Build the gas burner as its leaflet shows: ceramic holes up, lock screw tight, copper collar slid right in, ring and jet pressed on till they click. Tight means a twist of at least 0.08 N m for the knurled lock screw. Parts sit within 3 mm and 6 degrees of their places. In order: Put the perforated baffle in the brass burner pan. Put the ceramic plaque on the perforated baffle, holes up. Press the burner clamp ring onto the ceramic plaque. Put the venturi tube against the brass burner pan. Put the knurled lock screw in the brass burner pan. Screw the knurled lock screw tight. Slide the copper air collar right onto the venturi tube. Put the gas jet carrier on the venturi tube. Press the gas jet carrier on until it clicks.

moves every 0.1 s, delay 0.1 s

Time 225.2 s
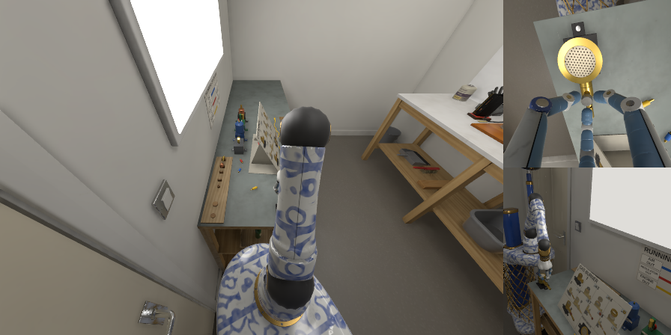C546 R541666376500600499411501546023t500480647i517510647m483509646e528545321

R501500500500446501500
R500501500500446501500
R500502500500446501500
R500502500500450501500t500503500i498499500m502499500
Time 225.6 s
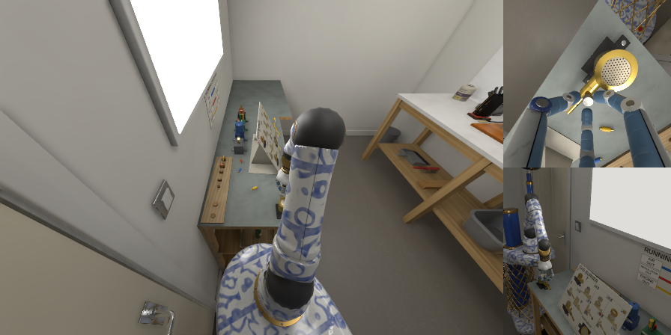C545 R541666376500600499406500465023t500480647i517510647m483509646e534545321

R500501500500470500500t500505500i496498500m503498500e504501500
R500500500500490500500t500505500i496498500m503498500
Rt500505500i495498500m504498500
R501500500t500505500i499500500
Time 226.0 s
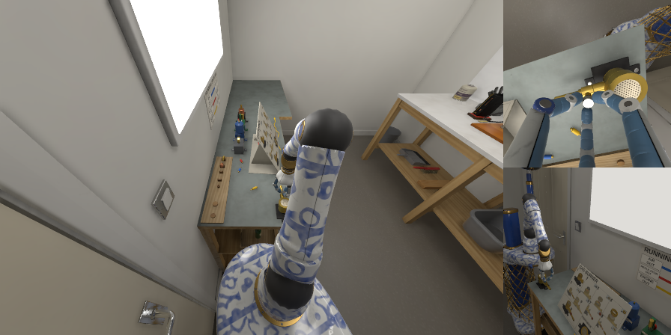C545 R541667376500600499426499433016t500485647i515508647m486508646e536545321

Rt500500499m501499500
Rt500506497i491495495m507496496
Rt500510494i484491491m513492492
Rt500511495i484491491m514492492
hold
Rt500510495
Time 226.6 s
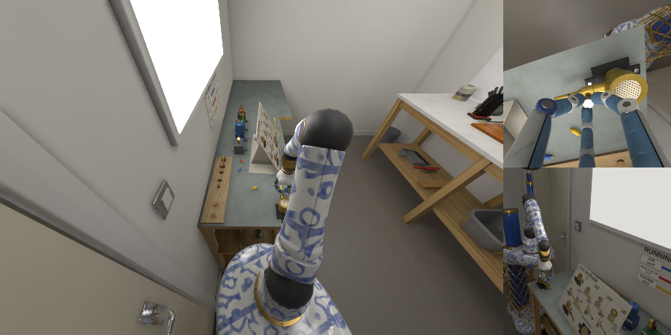C545 R541667376500600499426499433012t500487646i514508646m488507646e536545321

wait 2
R500499500500523500500
R501499500501546499500
R501499500500554499500t500511494i484491491m514492491
R500499500500554499500t500512494i482490490m516491490
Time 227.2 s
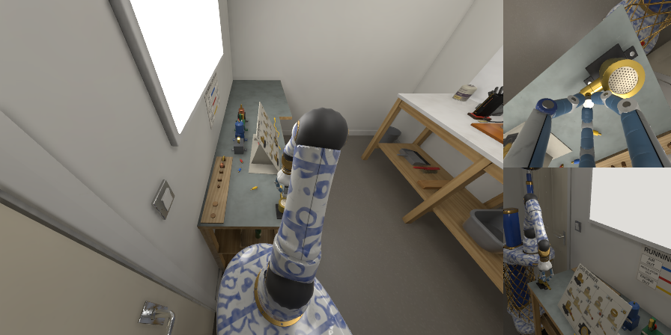C545 R541667376500600499402500483012t500487646i514507646m488507646e532545321

R501499500500553499500t500514493i480489488m518490489
R501499500500554499500t500514492i479489487m518489488
R500499500500554499500
R500499500500554499500i478489487
